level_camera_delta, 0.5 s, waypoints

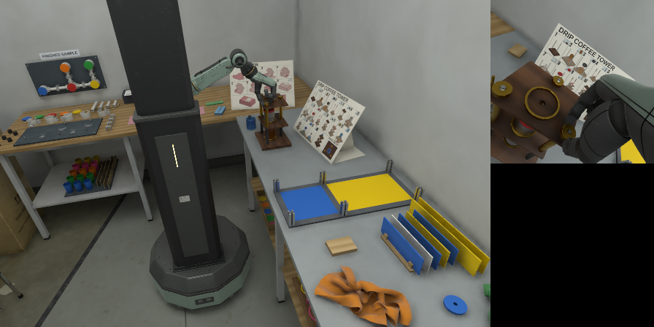R 60 624 1510, 0 100 1, 98 0 19, 9, tips 13 36 148, 26 75 150, 9 54 84, -13 50 74. Base. Camera 885, -4 54 84, 100 7 0

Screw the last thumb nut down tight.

R500500500500500500507t507495500i495505500m500500500r500500500 B500500500
